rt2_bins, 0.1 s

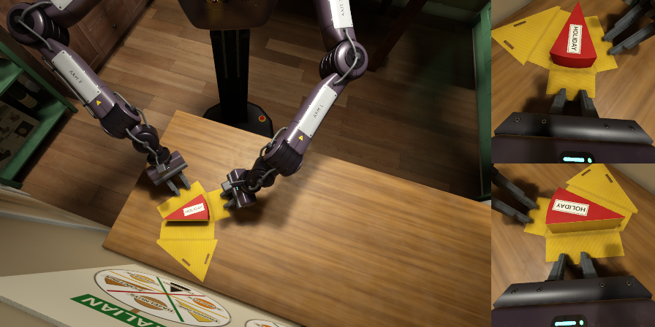R 550 -193 16, 49 30 -82, 53 -85 0, 29. L 598 -50 16, 14 -56 -82, -97 -25 0, 28. Base. Camera 768 -8 750, -37 4 -93, 7 100 2

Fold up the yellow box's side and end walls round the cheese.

0 128 128 128 128 128 128 195 128 128 128 128 128 128 197 128 128 128
